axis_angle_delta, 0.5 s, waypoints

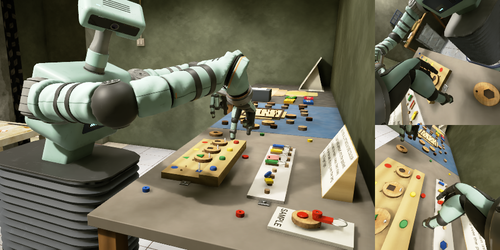R 607 -9 897, -11 5 -99, 41 91 0, 40, tips 13 3 105, 12 74 106, 5 36 63. L 475 236 898, 6 -3 -100, 32 95 -1, 42, tips 13 -2 105, 13 -77 105, 5 -37 63. Base. Camera 776 -846 1118, -35 91 -23, 93 37 1

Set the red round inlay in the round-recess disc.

right position: 0.2 7.1 -2.6; rotation: 0.44 0.88 -0.16 30.5; gripper: 2.4; thumb: 0.0 0.8 -0.1; index: 0.0 -1.0 0.0; middle: 0.0 -0.1 0.1
left position: 2.7 4.2 -1.5; rotation: 0.13 0.40 0.91 9.0; gripper: 4.2; thumb: 0.0 0.0 0.0; index: 0.0 0.0 0.0; middle: 0.0 0.0 0.0
base: 0.0 0.0 0.0
